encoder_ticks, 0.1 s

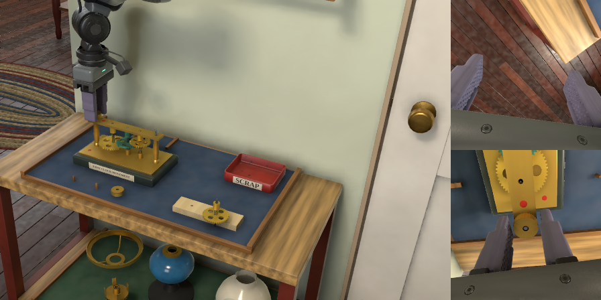R joints 58 53 -88 102 -70 -23 45, 396 -279 129, 0 0 -100, -100 0 0, 34. L joints 74 17 -94 99 -75 -14 -63, 393 -11 218, -2 -16 -99, -79 -60 11, 94. Torso joints 547. Base. Camera -637 -917 723, 83 26 -50, 33 -94 6
2711,2647,1046,3212,1250,1784,2561,34,2886,2238,982,3179,1193,1885,1335,94,547,0,0,2048

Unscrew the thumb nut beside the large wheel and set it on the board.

2678,2643,1094,3207,1225,1769,2886,33,2885,2237,982,3179,1194,1885,1335,94,547,0,0,2048
